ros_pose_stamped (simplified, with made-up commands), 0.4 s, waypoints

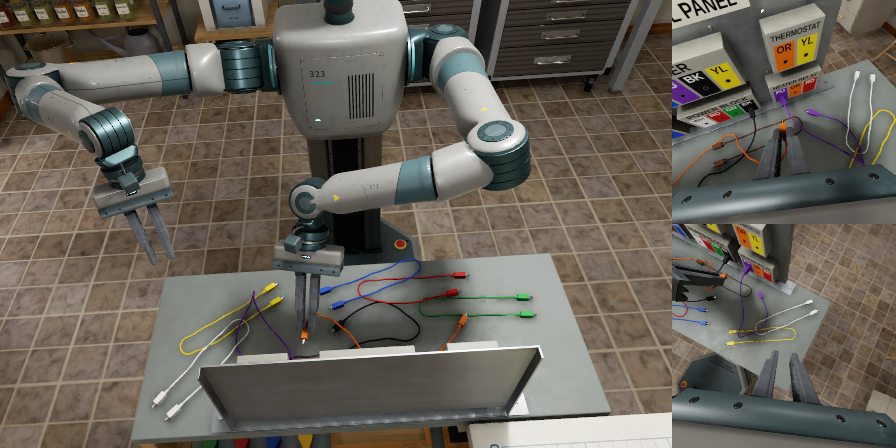R 527 -385 226, 29 10 -95, 34 -94 0, 22. L 637 -110 108, 55 -12 -82, -22 -98 0, 11. Base. Camera 1130 -25 1002, -64 -1 -77, 4 100 -5
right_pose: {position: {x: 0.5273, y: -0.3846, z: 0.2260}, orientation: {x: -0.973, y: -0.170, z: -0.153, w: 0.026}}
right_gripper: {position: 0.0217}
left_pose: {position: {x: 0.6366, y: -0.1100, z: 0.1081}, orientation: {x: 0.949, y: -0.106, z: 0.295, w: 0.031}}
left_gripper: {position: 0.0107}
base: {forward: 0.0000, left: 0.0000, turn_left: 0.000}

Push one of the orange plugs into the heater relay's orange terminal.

right_pose: {position: {x: 0.5274, y: -0.3843, z: 0.2261}, orientation: {x: -0.973, y: -0.170, z: -0.153, w: 0.027}}
left_pose: {position: {x: 0.6899, y: -0.1734, z: 0.0714}, orientation: {x: 0.954, y: -0.007, z: 0.299, w: -0.001}}
left_gripper: {position: 0.0000}
base: {forward: 0.0001, left: 0.0000, turn_left: 0.000}
